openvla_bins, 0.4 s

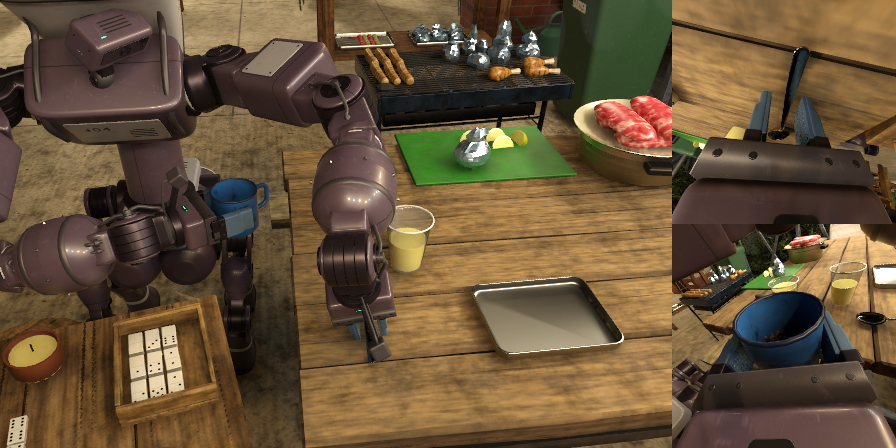R -174 -29 1032, 85 -31 42, 52 48 -71, 77. L 51 156 933, 20 63 75, -98 18 10, 31. Camera 684, -1 -82 -57

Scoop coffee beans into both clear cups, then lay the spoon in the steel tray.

128 128 128 128 128 128 182 128 134 133 128 128 128 86
